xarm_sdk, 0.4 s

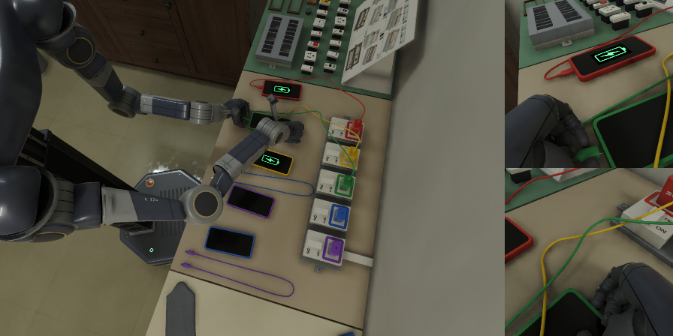R 631 102 1, -15 43 -89, 99 1 -16, 16, tips 20 27 104, 17 71 107, 6 44 72, -10 41 64, -21 40 58. L 496 168 -3, 40 -19 -89, -43 -90 0, 5, tips 18 -33 107, 18 -63 108, 6 -43 74, -10 -40 67, -21 -39 60. Base. Camera 467 -386 920, 2 36 -93, 99 -15 -4
right.set_servo_cartesian([630.7, 101.7, 0.8, -169.6, -25.2, 86.4])
right.set_gripper_position(140)
right.move_thumb(19.9, 26.6, 103.7)
right.move_index(16.8, 71.0, 107.5)
right.move_middle(6.2, 43.6, 71.8)
right.move_ring(-9.7, 40.7, 63.7)
right.move_little(-21.3, 39.6, 57.7)
left.set_servo_cartesian([496.5, 168.5, -3.4, 179.9, -26.6, -25.6])
left.set_gripper_position(49)
left.move_thumb(18.5, -32.7, 106.8)
left.move_index(17.7, -63.2, 108.0)
left.move_middle(5.8, -43.2, 73.8)
left.move_ring(-9.9, -40.5, 67.2)
left.move_little(-21.5, -39.3, 59.6)
base.move(0.0, 0.0, 0.0)

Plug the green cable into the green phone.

right.set_servo_cartesian([627.3, 100.4, -8.4, -169.1, -24.8, 86.3])
right.set_gripper_position(165)
right.move_thumb(16.8, 22.7, 106.6)
right.move_index(16.7, 69.8, 107.2)
right.move_middle(6.2, 43.6, 71.4)
right.move_ring(-9.8, 41.0, 63.6)
right.move_little(-20.5, 39.8, 57.2)
left.set_servo_cartesian([494.4, 168.4, -6.0, 180.1, -26.1, -27.1])
left.set_gripper_position(1)
left.move_thumb(17.5, -33.7, 106.2)
left.move_index(18.4, -55.6, 107.7)
left.move_middle(5.7, -43.1, 73.7)
left.move_ring(-9.9, -40.7, 66.8)
left.move_little(-21.3, -39.3, 59.7)
base.move(0.0, 0.1, 0.0)
